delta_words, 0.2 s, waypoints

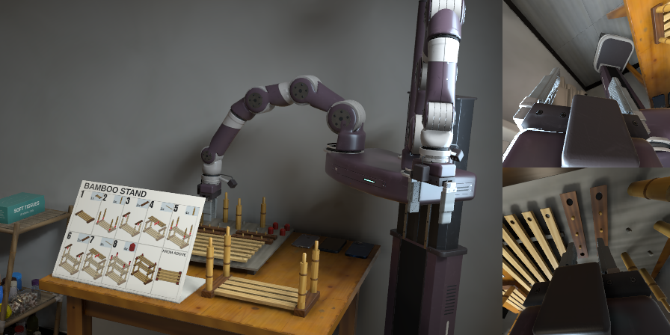R -121 605 2136, 0 100 -2, 29 2 96, 40. L 431 363 1395, 0 100 -1, -45 1 89, 94. Base. Camera 695, 1 19 98, 100 -5 0

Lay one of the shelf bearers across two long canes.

R left 4 down 12 away 36 cw 1 close 1 L right 0 tipaway 1 B500500500
